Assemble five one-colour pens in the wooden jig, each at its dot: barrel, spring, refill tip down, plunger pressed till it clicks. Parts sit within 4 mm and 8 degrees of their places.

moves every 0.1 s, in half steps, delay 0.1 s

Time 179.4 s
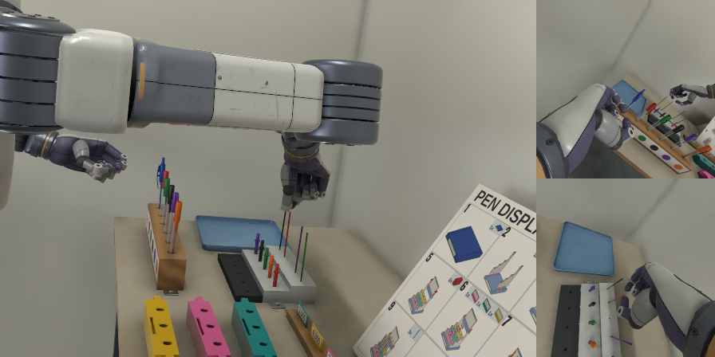C513 R523591556497600500532501595003t517534606i518561608m506543574r490540566l479539559e524527451 L437590584577534446443500418003t517466606i518440608m507456574r490460566l479461560e316550557

hold
R500504500
hold
hold
hold
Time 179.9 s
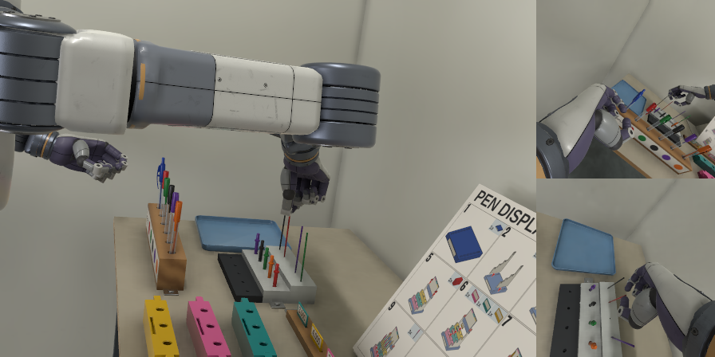C513 R523593556498600499532502595003t517534606i518561608m506543574r490540566l479539559e524528452 L438590584577534446443500418003t517466606i518440608m507456574r490460566l479461560e316550557

hold
R498498500
R498496500
hold
R502500500
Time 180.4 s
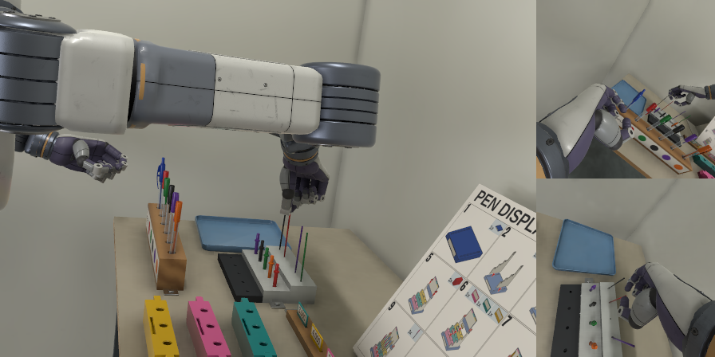C513 R522593556498600499532502595003t517534606i518561608m506543574r490540566l479539559e524528452 L438590584577534446443500418003t517466606i518440608m507456574r490460566l479461560e316550557

hold
R502502500
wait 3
Rt500504501i501495500
hold
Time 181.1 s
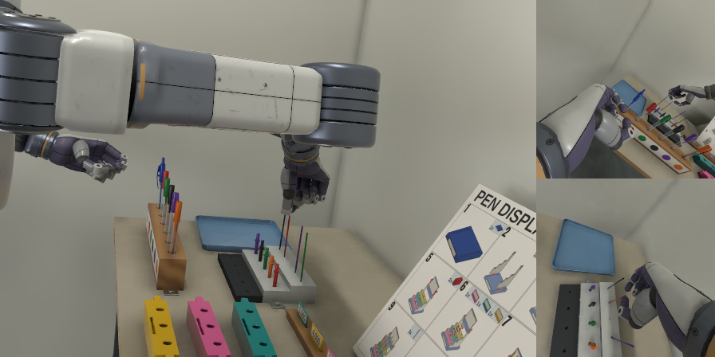C513 R523593556498600499532502595003t517534606i518561608m506543574r490540566l479539559e524528452 L438590584577534446443500418003t517466606i518440608m507456574r490460566l479461560e316550557

Ri501495500
Rt500502500i500495500
Ri500495500
Rt500502499
